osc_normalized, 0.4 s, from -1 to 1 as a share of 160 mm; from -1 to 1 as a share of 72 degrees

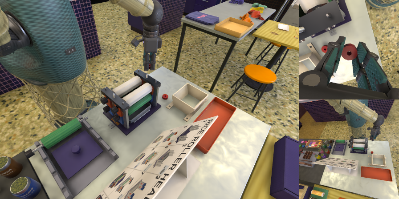R 610 127 1016, 0 0 -100, -62 79 0, 27. Base. Camera 914 -418 1432, -32 60 -73, 86 51 5

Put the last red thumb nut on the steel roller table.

[0.000, 0.090, -0.486, -0.006, 0.000, -0.224, 1.00, 0.000, 0.000, 0.000]
